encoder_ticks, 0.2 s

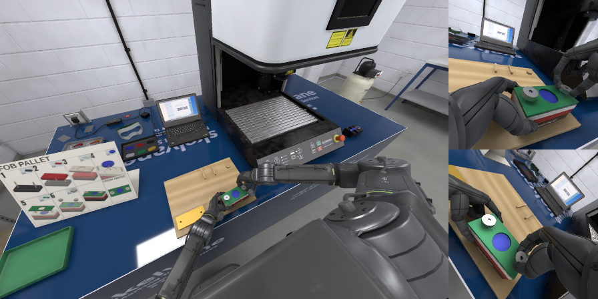R joints 21 69 -61 117 30 -44 46, 396 -272 85, -10 -2 -99, 95 28 -11, 19, tips 14 24 104, 20 55 105, 5 56 105, -8 34 50, -18 34 45. L joints 3 -1 -49 77 0 -15 70, 389 -182 40, 0 -84 -55, -100 0 0, 52, tips 13 -8 104, 20 -73 105, 5 -72 105, -8 -36 47, -18 -35 43. Torso joints 913. Base. Head -26 47. Camera 125 -37 723, 61 -30 -73, -44 -90 0
2293,2837,1355,3378,2388,1552,2574,19,14,24,104,20,55,105,5,56,105,-8,34,50,-18,34,45,2076,2036,1496,2926,2048,1872,2847,52,13,-8,104,20,-73,105,5,-72,105,-8,-36,47,-18,-35,43,913,0,0,2048,1752,2583

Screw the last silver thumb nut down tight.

2212,2776,1431,3418,2224,1339,2906,4,13,27,103,20,53,105,5,54,104,-8,34,49,-18,33,43,2078,2038,1493,2927,2049,1872,2846,36,14,-37,98,19,-57,104,5,-56,102,-8,-37,46,-18,-35,43,914,0,0,2048,1752,2583
